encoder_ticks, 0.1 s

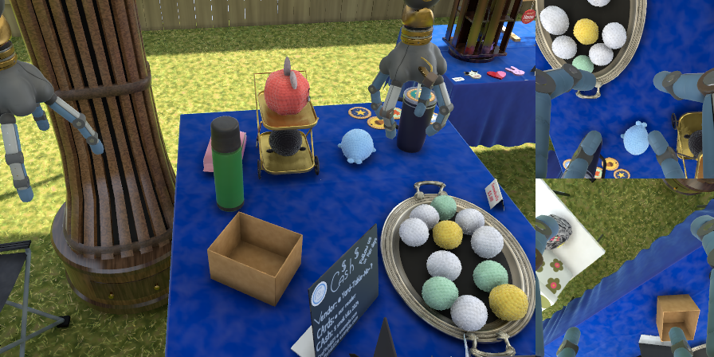R joints 20 70 -65 95 70 -115 -24, 688 -16 345, 0 0 -100, 0 100 0, 195, tips 0 -110 179, 109 0 179, 0 109 179, -109 0 179. L joints 9 99 106 70 -101 -74 46, 678 745 299, 7 5 -100, 55 -84 0, 99, tips 0 60 179, 59 0 179, 0 -59 179, -59 0 179. Torso joints 349. Camera 1453 243 844, -75 18 -63, 24 97 0
2271,2849,1312,3129,2849,735,1780,195,0,-110,179,109,0,179,0,109,179,-109,0,179,2145,3178,3258,2848,901,1203,2574,99,0,60,179,59,0,179,0,-59,179,-59,0,179,349

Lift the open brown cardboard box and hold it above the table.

2271,2847,1312,3129,2847,735,1779,195,0,-110,179,109,0,179,0,109,179,-109,0,179,2145,3176,3256,2847,904,1202,2574,100,0,60,179,60,0,179,0,-60,179,-60,0,179,326
